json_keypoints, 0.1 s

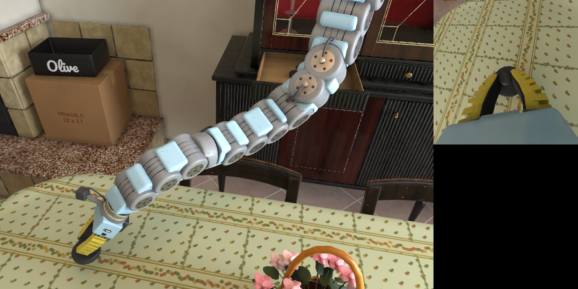R 859 -56 117, 64 -24 -73, -36 -93 0, 19. Base. Camera 856 540 810, -44 -66 -61, -84 55 1
{"arm": {"points": [783.1, -27.6, 204.8, 866.4, -38.3, 116.9, 852.6, -74.4, 116.7]}, "base": [0.0, 0.0, 0.000]}

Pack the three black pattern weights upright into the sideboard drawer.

{"arm": {"points": [782.3, -27.6, 205.4, 862.9, -45.3, 117.5, 854.3, -67.8, 117.4]}, "base": [-13.3, 13.3, -0.015]}
